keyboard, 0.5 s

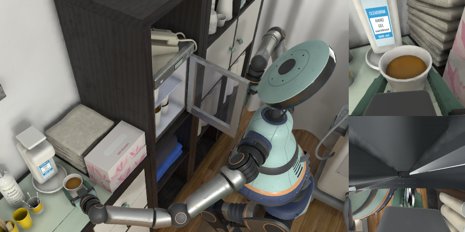R 312 1082 1038, -23 94 -24, -73 0 69, 8. L -381 1183 696, -59 38 71, 77 0 64, 65. Camera 1230, 1 74 67, 100 -2 0

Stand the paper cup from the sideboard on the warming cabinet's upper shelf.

R> d2 r1 w8 q2 x8 L> w1 x3
